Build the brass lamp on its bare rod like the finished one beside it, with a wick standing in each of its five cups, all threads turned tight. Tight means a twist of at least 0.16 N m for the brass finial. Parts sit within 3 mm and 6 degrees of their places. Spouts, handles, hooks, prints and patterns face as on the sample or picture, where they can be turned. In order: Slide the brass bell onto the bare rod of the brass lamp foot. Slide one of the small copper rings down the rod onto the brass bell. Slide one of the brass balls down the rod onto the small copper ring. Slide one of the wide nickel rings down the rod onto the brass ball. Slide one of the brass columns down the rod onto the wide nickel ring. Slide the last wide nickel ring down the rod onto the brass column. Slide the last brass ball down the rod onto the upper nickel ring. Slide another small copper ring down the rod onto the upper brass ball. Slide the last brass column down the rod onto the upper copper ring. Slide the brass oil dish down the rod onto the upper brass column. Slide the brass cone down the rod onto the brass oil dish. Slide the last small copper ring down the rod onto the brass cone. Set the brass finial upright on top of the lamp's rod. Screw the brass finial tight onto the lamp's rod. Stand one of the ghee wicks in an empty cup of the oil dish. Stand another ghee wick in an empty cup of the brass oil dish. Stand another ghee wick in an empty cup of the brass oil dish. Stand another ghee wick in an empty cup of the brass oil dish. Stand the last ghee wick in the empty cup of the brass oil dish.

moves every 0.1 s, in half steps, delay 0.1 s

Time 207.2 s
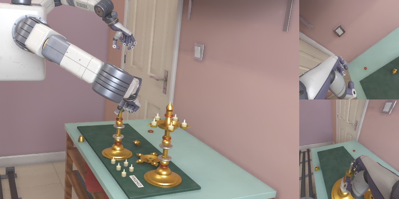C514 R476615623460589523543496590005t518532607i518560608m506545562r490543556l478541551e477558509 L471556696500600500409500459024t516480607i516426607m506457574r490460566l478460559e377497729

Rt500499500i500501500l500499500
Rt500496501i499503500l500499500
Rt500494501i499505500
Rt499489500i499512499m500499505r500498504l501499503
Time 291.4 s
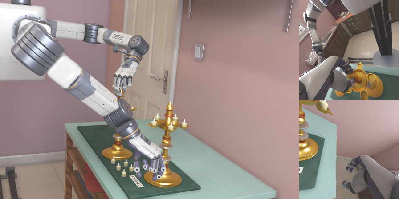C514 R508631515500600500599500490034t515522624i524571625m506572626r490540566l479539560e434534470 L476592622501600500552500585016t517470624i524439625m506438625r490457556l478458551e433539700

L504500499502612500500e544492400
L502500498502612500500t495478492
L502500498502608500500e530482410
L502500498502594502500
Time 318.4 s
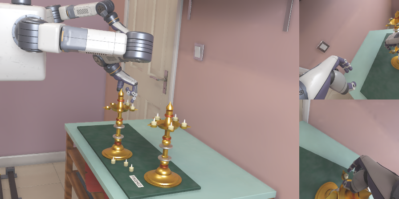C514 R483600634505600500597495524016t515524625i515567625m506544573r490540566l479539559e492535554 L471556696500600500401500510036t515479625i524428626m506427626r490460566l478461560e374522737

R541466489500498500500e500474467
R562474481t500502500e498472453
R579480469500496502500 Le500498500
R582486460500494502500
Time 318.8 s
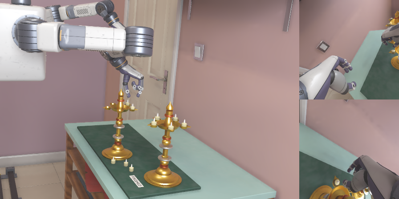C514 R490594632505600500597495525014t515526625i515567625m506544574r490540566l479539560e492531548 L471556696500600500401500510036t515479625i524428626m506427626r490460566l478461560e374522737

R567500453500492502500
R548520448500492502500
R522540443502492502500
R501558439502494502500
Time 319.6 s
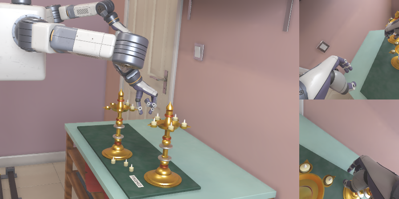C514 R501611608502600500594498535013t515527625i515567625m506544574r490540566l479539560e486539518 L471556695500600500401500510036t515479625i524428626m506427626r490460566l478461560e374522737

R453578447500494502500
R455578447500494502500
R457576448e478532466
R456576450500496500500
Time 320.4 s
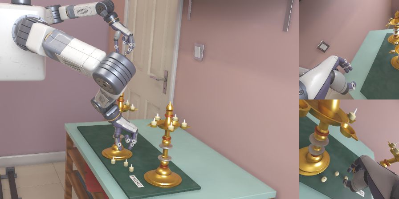C514 R485640588500600500591500541013t515527625i515567625m506544574r490540566l479539560e477551506 L471556695500600500401500510036t515479625i524428626m506427626r490460566l478461560e374522737

R507518493
R504506499
R502502500
hold
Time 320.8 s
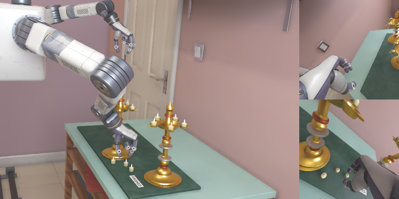C514 R486645586500600500591500541013t515527625i515567625m506544574r490540566l479539560e476553505 L471556696500600500401500510036t515479625i524428626m506427626r490460566l478461560e374522737

R500500500
hold
R502500498
R509504495
R519512493e504494503
R530520489
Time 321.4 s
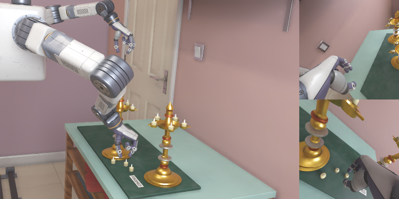C514 R487645586500600500591500541013t515527625i515567625m506544574r490540566l479539560e476553505 L471556696500600500401500510036t515479625i524428626m506427626r490460566l478461560e374522737

R539528487
R529534487
R515534495
R504532499
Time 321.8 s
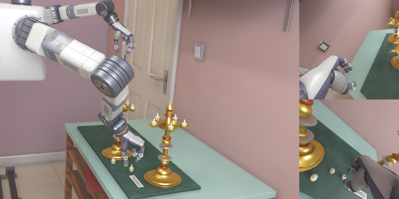C514 R493651584499600500591501541013t515527625i515567625m506544574r490540566l479539560e476553506 L471556695500600500401500510036t515479625i524428626m506427626r490460566l478461560e374522737

R500528500500500498500t500506500i500495500
R498518500
R502508500
Rt500506500i501495500
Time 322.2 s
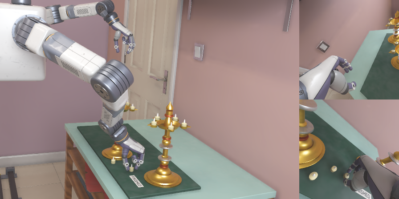C514 R494657583500600500591500541008t515531625i515564625m506544574r490540566l479539560e476557507 L471556696500600500401500510036t515479625i524428626m506427626r490460566l478461560e374522737

Rt500501500i500499500
Rt501505498i501495498m500500499r500500499l500500499
Rt501506498i501494498m500500497r500500497l500500497
Rt501508497i501492498
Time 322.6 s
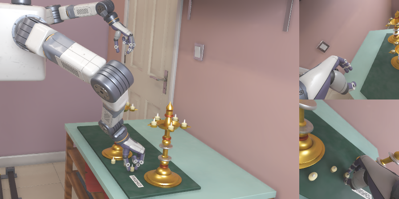C514 R494657584500600500591500541005t515533625i515562626m506544574r490540566l479539559e476557508 L471556695500600500401500510036t515479625i524428626m506427626r490460566l478461560e374522737

Rm500500497r500500497
Rm500500497r500500497l500500498
Rm500500497l500501498
R500498500t500508498m500500497r500500497l501501498
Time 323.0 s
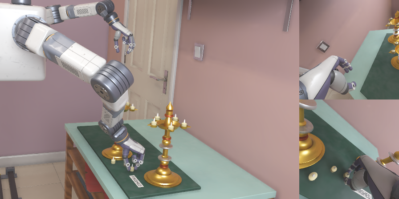C514 R494657583500600500591500541004t515534624i515561625m506544570r491540561l479539556e476557508 L471556695500600500401500510036t515479625i524428626m506427626r490460566l478461560e374522737

R498488500m500500497r500501498l501501498
R498474502m500500497l500501498
R495458503e503474492
R491442506500502500500t501508498m500500498r499501498l500501499
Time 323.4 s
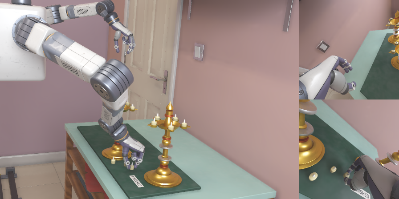C514 R494654584500600500591500541004t515534624i515561625m506544567r491540559l479541554e476556507 L471556695500600500401500510036t515479625i524428626m506427626r490460566l478461560e374522737

R477426514500510500500
R468412521500518500500
R463404524500524500500e512478512
R461402524498528502500e520478524
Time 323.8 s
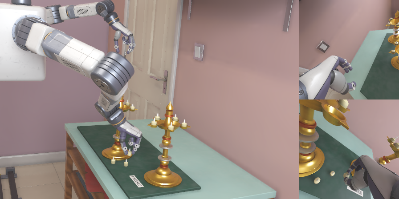C514 R488636587501600500595499532004t515534624i515561625m506544565r490541558l479542553e477549505 L471556695500600500401500510036t515479625i524428626m506427626r490460566l478461560e374522737

R461402526498528502500e526480537
R463402526500528500500e529480544
R463402526500528500500
R465406526500528500500
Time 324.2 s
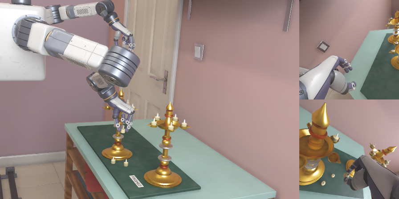C514 R480615592500600500599500512004t515534624i515561625m506544565r490541558l479542553e483545514 L471556696500600500401500510036t515479625i524428626m506427626r490460566l478461560e374522737

R478420535498526500500
R494438546498524500500e534480581
R506462556500518502500e530462585
R514482559500512502500e525452578
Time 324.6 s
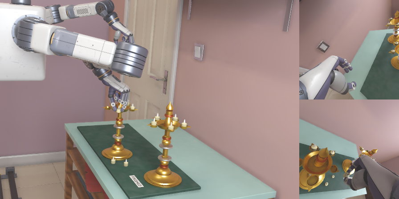C514 R476600598501600500600499496004t515534624i515561625m506544565r490541558l479542553e488542526 L471556695500600500401500510036t515479625i524428626m506427626r490460566l478461560e374522737

R510500548e515466564
R500510533e509484540
R497510516
R499508506t502507498i501492498r500501499
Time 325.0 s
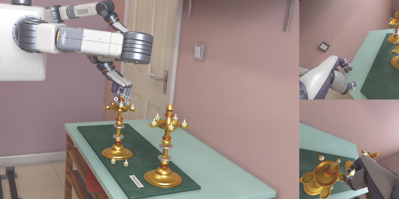C514 R477599608500600499600500490004t515534624i515561625m506544565r490541558l479542553e491535539 L471556696500600500401500510036t515479625i524428626m506427626r490460566l478461560e374522737

hold
hold
hold
hold
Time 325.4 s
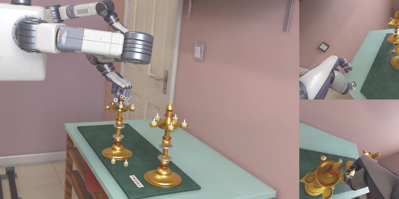C514 R477600609500600500600500490004t516534624i515561626m506544565r490542557l479542552e492535541 L471556695500600500401500510036t515479625i524428626m506427626r490460566l478461560e374522737

R496504499499500496500
R494508499499500492500e503494517
R496514499499500492500e502488523
R498516500499500494500e503488517
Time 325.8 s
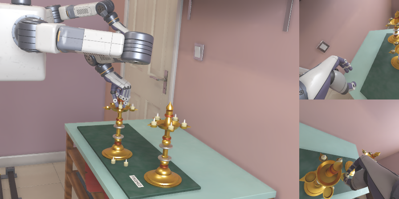C514 R477601609503600499600497490004t516534624i515561626m506544565r490542557l479542552e492535542 L471556695500600500401500510036t515479625i524428626m506427626r490460566l478461560e374522737

R498514500
Rt501506499i501494499
R500502500t500502500i500498500
Rt500499500i500501500
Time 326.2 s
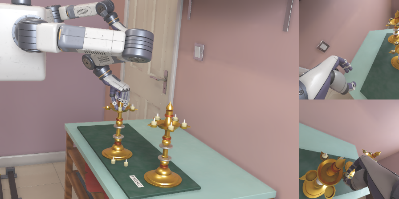C514 R476604609505600499599495490004t516533624i515561626m506544565r490542557l479542552e492534545 L471556696500600500401500510036t515479625i524428626m506427626r490460566l478461560e374522737

Rt500497500i500503500
R500500500t500495499i500505499
Rt500494499m500499503r500499504l500499502
Rt500496500m500498504l501498505
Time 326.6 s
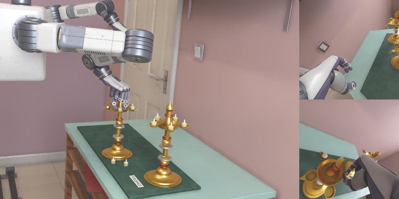C514 R476604609505600499599495490009t516531624i515564626m506544565r490542557l479542552e492534545 L471556696500600500401500510036t515479625i524428626m506427626r490460566l478461560e374522737

Rm500499507
Rr500500502l500500503
Ri500499500m500501504r500500502l500500502
Rm500500502
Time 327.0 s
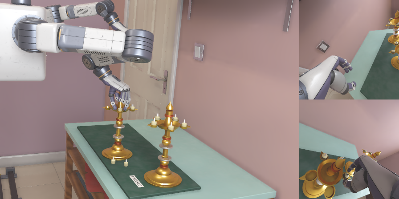C514 R476604609505600499599495490013t515526624i515567625m507543571r490541561l479540557e492534545 L471556695500600500401500510036t515479625i524428626m506427626r490460566l478461560e374522737

Rm500500502r500500502l500499502
Rm500501502r500500502
R500498500r500500502
R500488500
R502476500r500499501
R508468499r500499501
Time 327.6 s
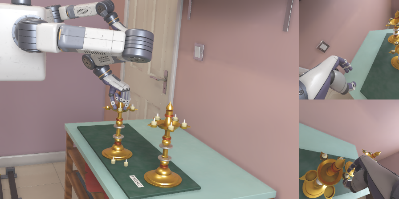C514 R476603609505600499599495490014t515527624i515567625m507544574r490541565l478539559e492534545 L471556695500600500401500510036t515479625i524428626m506427626r490460566l478461560e374522737

R519468497
R542478493500494500500
R561492490500488500500e492476442
R566508485500480502500
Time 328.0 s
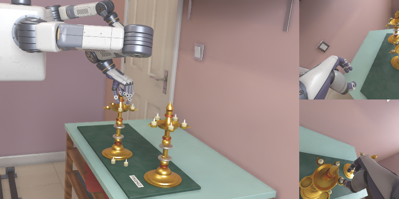C514 R483596608505600499600495493014t515527624i515567625m507544574r490540566l478539559e491528537 L471556696500600500401500510036t515479625i524428626m506427626r490460566l478461560e374522737

R562524483500474502500
R549546478502470502500
R535564476502468502500
R515584474500466502500e483532448 Le500500500
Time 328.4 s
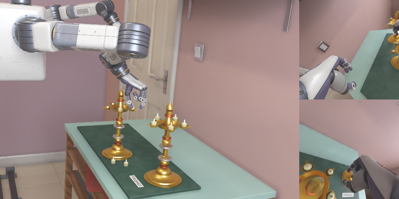C514 R494602605504600500599496510014t515527624i515567625m507544574r490540566l478539559e488529526 L471556695500600500401500510036t515479625i524428626m506427626r490460566l478461560e374522737

R497598473500464502500e483536456
R476602475502464502500e484544467
R459598479502464502500e486542475
R442586486500466502500e489546484
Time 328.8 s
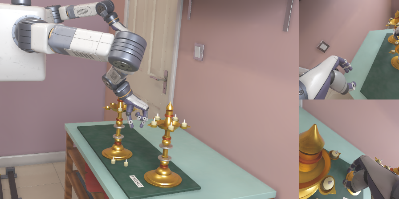C514 R493624599502600500592498538014t515527624i515567625m507544574r490540566l478539559e484539515 L471556696500600500401500510036t515479625i524428626m506427626r490460566l478461560e374522737

R431576490499470504500e485558483
R436562493500478502500e486554487
R454550494500488500500
R478540496
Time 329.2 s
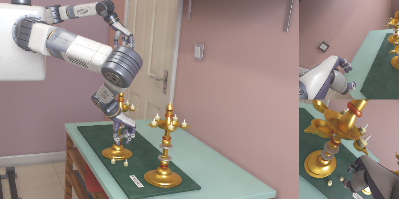C514 R481638597500600500584500555014t515527624i515567625m507544574r490540566l478539559e482548513 L471556695500600500401500510036t515479625i524428626m506427626r490460566l478461560e374522737

R498532498
R507520497
hold
R502502498
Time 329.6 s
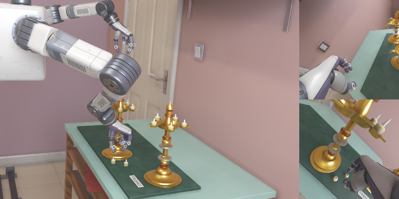C514 R479644596501600500583500556014t515527624i515567625m507544574r490540566l478539559e481553514 L471556696500600500401500510036t515479625i524428626m506427626r490460566l478461560e374522737

hold
R500500500
hold
R502502500
R510506500
R521512498
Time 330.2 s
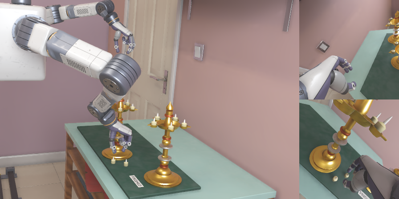C514 R480645596500600500583500556014t515527624i515567625m507544574r490540566l478539559e481553514 L471556696500600500401500510036t515479625i524428626m506427626r490460566l478461560e374522737

R534520494
R540528493
R529532495
R516534499500498500500e502512511
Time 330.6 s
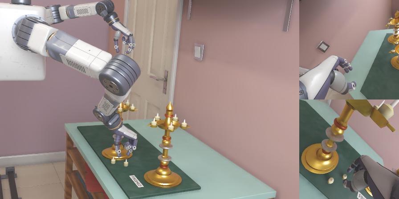C514 R486649595500600500583500556014t515527624i515567625m507544574r490540566l478539559e481553514 L471556695500600500401500510036t515479625i524428626m506427626r490460566l478461560e374522737

R506532499e502514513
R500528500t500505500i500496500e500514510
R498520500
R500510500t500505500i500496500
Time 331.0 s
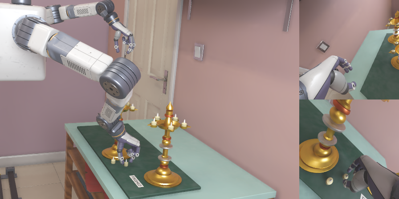C514 R488656595500600500582500557011t516529625i515565625m507544574r490540566l478539559e481557517 L471556696500600500401500510036t515479625i524428626m506427626r490460566l478461560e374522737

Rt499505500i500496500
Rt499504500i500496500
Rt500501500i500499500
Rt501504498i501495498m500500499r500500499l501500499
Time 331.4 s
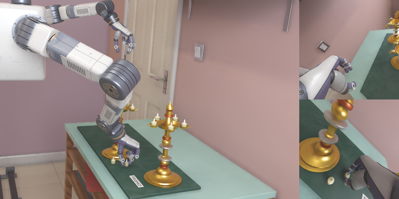C514 R488657595500600500582500557006t515532625i515562626m507544574r490540566l478539559e481557517 L471556695500600500401500510036t515479625i524428626m506427626r490460566l478461560e374522737

Rt501507497i501493497m500500497r500500497l501500497
hold
Rt501508498m500500497r500500497
Ri501494499m500500497r500500497l501500498
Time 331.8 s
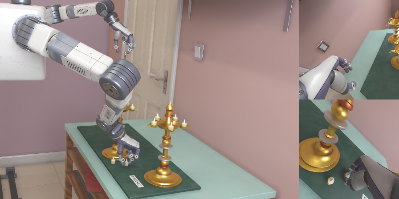C514 R488657595500600500582500557005t515533624i516561625m507544572r490540563l479539557e481557517 L471556695500600500401500510036t515479625i524428626m506427626r490460566l478461560e374522737

R500498500m500500497l501501498
R500488500i501493499m500500497r500500497l500500498
R500476500i501492498m500500497l500500498
R500460500
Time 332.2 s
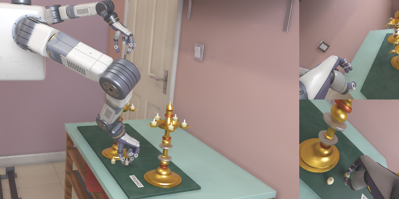C514 R488655595500600500582500557004t516534624i516562626m507544568r490540560l479539555e481557516 L471556696500600500401500510036t515479625i524428626m506427626r490460566l478461560e374522737

R500446500500502500500m500500497r500501498l500501498
R500428502500506500500e503460484
R500412502500512500500e503452482
R498400502500520500500r499502499l500501499e502452488
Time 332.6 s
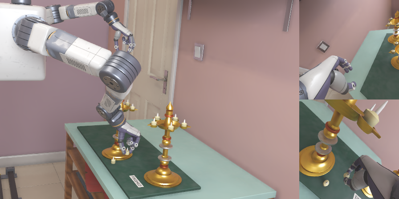C514 R488640595501600500585499553004t516533624i515561626m507544565r491541558l479540552e481548512 L471556695500600500401500510036t515479625i524428626m506427626r490460566l478461560e374522737

R498398502500526502500e502454488
R498396502500528502500e502458498
R498396502500530500500e506456503
R497398504500530500500
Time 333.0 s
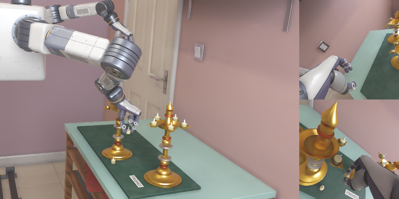C514 R487620595500600500593500537004t516533624i515561625m507544565r490542557l478541552e482540510 L471556695500600500401500510036t515479625i524428626m506427626r490460566l478461560e374522737

R497396506498530500500
R492402509498532502500
R485410516500536502500e521456551
R475430526500536500500
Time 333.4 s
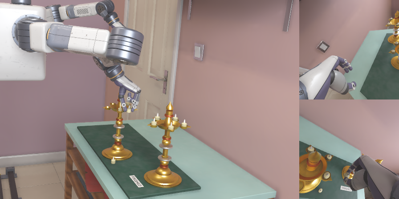C514 R486598596500600500599500514004t516533624i515561625m507544565r490542557l478541552e483532513 L471556695500600500401500510036t515479625i524428626m506427626r490460566l478461560e374522737

R467452535498536500500
R458476543498536500500e533486610
R452496550500534500500e527476623
R448516554500530500500e517470631
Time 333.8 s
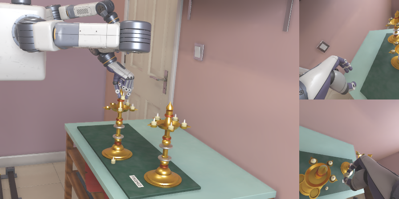C514 R478590604500600500599500488004t516533624i515561625m507544565r490542557l478541552e490526531 L471556695500600500401500510036t515479625i524428626m506427626r490460566l478461560e374522737

R446530551500522500500e503472631
R451536546500514500500e496482611
R461534536e490488588
R473528526500502502500e488488565
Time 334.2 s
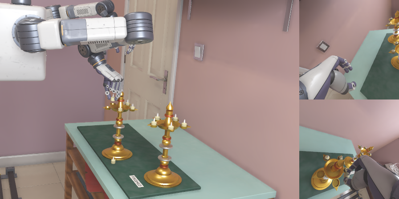C514 R467596614500600500596500474004t516533624i515561625m507544565r490542557l478541552e491521558 L471556696500600500401500510036t515479625i524428626m506427626r490460566l478461560e374522737

R483522517e493496541
R490514508e496504520
R495508503
hold
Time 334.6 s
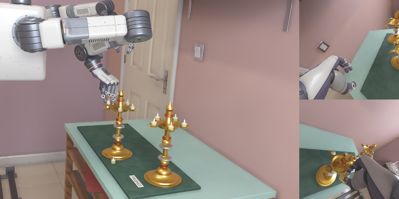C514 R463600617500600500596500473004t516533624i515561625m507544565r490542557l478541552e489520568 L471556695500600500401500510036t515479625i524428626m506427626r490460566l478461560e374522737

Rt500506499
hold
hold
R498502500498500498500
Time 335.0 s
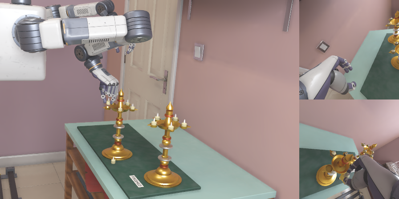C514 R463600617500600500596500473005t515533625i515561625m507544565r490542557l478541552e489520568 L471556695500600500401500510036t515479625i524428626m506427626r490460566l478461560e374522737

R498506500497500495500
R498508502494500491500
R498510502492500490500
R496512501
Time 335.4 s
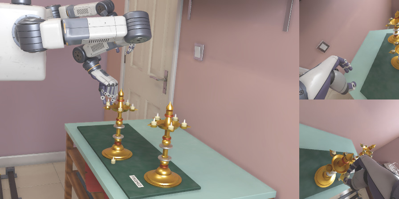C514 R463601617504600497596495473005t515533625i515561625m507544565r490542557l478541552e489521571 L471556695500600500401500510036t515479625i524428626m506427626r490460566l478461560e374522737

R498514500498500498500
R500510500
Rt500506498i501495498
R500502500t500502500i500498500
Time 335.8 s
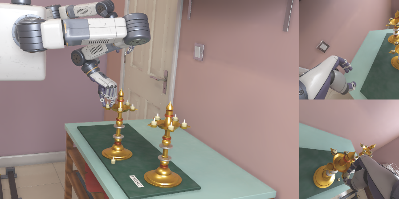C514 R463604617506600495596493473005t515533625i516561625m507544565r490542557l478541552e488523575 L471556695500600500401500510036t515479625i524428626m506427626r490460566l478461560e374522737

Rt500499500i500501500
Rt500496500i499503500
Rt501494500i500505500
Rt500494500i500505500m500499503r500499504l500500503
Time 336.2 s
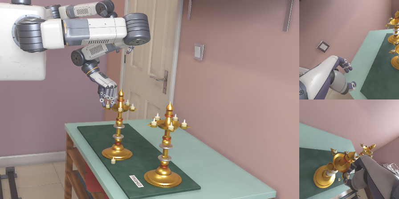C514 R463604617506600495596493473008t515530625i515563625m507544565r490542557l478541552e488523575 L471556696500600500401500510036t515479625i524428626m506427626r490460566l478461560e374522737

Rt500497500i500503500m500498504l500499503
Rm500497505
Rm499500506r500500502l501498503
Rr500500502l501498503
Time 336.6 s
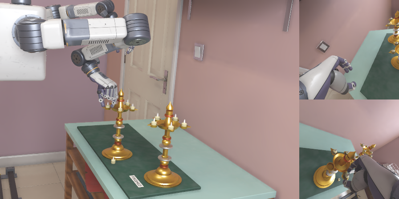C514 R463604617506600495596493473013t515526625i515567626m507542570r490541561l478540555e488523575 L471556695500600500401500510036t515479625i524428626m506427626r490460566l478461560e374522737

Rr500500502l501499503
Rm500501502r500500502
Ri500499500r500500502l500500502
Rr500500502
Lt499504501i499495501m500504498
Rr500499501 Lt499513502i497484502m499517487
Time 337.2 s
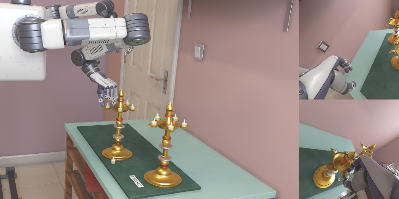C514 R463604617506600495596493473014t515526625i515567626m506543574r490541565l478539559e488523575 L471556695500600500401500510037t515480625i524427626m506428625r490460566l478461560e374522737

Rr500499501 Lt500525500i496474500m499527469
Lt501528497i495473497m500524459
Lt501521497i494482496m501512466
hold
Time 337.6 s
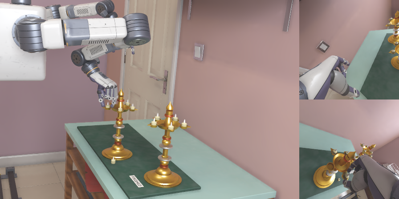C514 R463604617506600495596493473014t515526625i515567626m506543574r490540566l478539559e488523575 L471556695500600500401500510062t515505625i519399626m505456589r490460566l478461560e374522737

Lt500504499m501501493
Lm500500495
R500498500
R500488500
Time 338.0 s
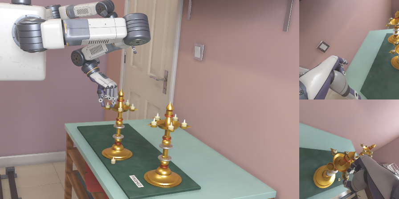C514 R463604617506600495596493473014t515526625i515567626m506543574r490540566l478539559e488523575 L471556695500600500401500510071t515512623i515394624m506457576r490460566l478461560e374522737

R500476500
R507464497
R516456493e501460472 L500500498t500490502i500505502
R535454486500498500500e498436457 L498500487t500483502i500511502
